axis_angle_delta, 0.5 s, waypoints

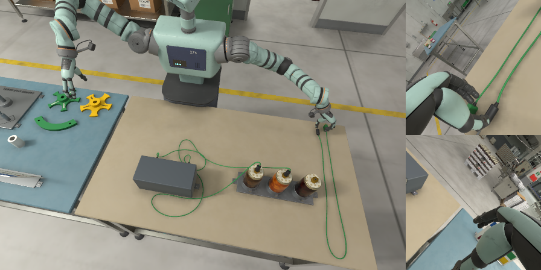R 419 -359 317, 0 0 -100, 100 0 0, 81, tips 13 -10 103, 18 89 104, 3 90 105. L 230 715 50, 0 0 -100, -25 -97 0, 32, tips 13 -17 104, 18 -62 106, 3 -62 106. Base. Camera 936 216 916, -54 -8 -84, -17 99 1

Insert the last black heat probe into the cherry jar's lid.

right position: 0.0 0.0 0.0; rotation: 1.00 0.07 0.00 0.1
left position: 0.3 -0.1 -3.7; rotation: -0.05 0.07 1.00 0.5; gripper: 3.2; thumb: 0.0 0.0 0.0; index: 0.0 0.0 0.0; middle: 0.0 0.0 0.0
base: 0.0 0.0 0.0
